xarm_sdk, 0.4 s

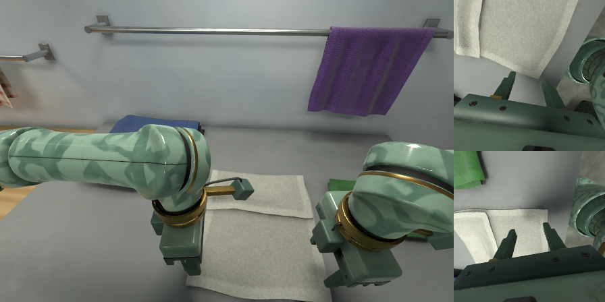R 392 -140 897, 12 6 -99, -98 -15 -13, 55. L 392 78 894, 4 -4 -100, -99 -11 -4, 55. Base. Head 5 38. Camera 210 8 1256, 79 7 -62, 9 -100 0
right.set_servo_cartesian([392.3, -140.1, 896.5, -172.5, 2.2, -81.2])
right.set_gripper_position(426)
left.set_servo_cartesian([391.8, 78.2, 894.0, -177.9, -2.5, -83.7])
left.set_gripper_position(428)
base.move(0.0, 0.0, 0.0)
head.move(5.0, 37.9)

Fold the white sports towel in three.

right.set_servo_cartesian([376.0, -133.0, 875.5, -175.0, -0.4, -90.4])
left.set_servo_cartesian([377.1, 71.5, 872.4, -174.8, 0.3, -89.8])
head.move(5.1, 38.0)
